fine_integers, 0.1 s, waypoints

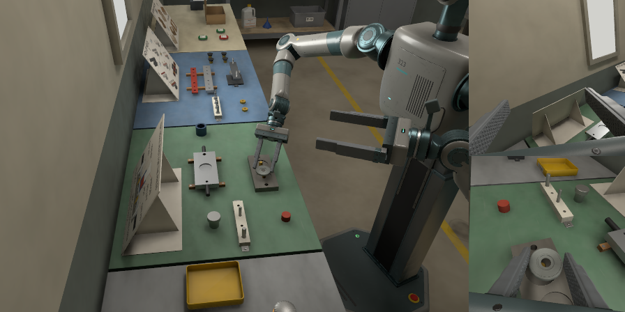R 509 -229 914, 54 57 -62, 73 -68 1, 57. L 585 185 1363, 66 -74 -7, -75 -66 -5, 128. Base. Camera 1071 744 1829, -33 -72 -61, -91 41 0
50947,-22912,91378,-23414,-10253,-11399,5663,58500,18523,136261,17859,-8526,16996,12800,0,0,0

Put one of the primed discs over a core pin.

50401,-22434,91149,-23267,-10352,-11356,4664,58510,18501,136268,17851,-8525,17001,12800,36,-14,0
